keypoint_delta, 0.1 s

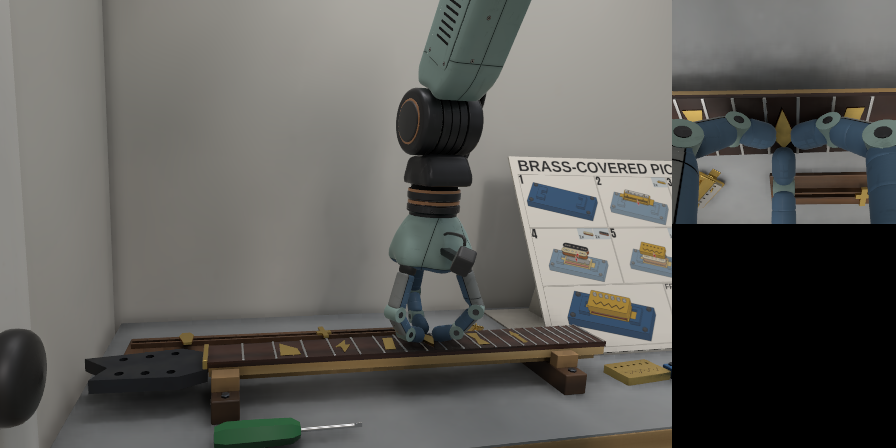R 114 225 569, 0 100 0, -94 0 34, 13, tips 0 -15 133, 12 7 133, -12 7 133. Base. Camera 1157, 1 16 99, 100 -3 0

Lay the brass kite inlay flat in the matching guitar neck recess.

R500500500505500498495500502t500497500i503502500m497502500
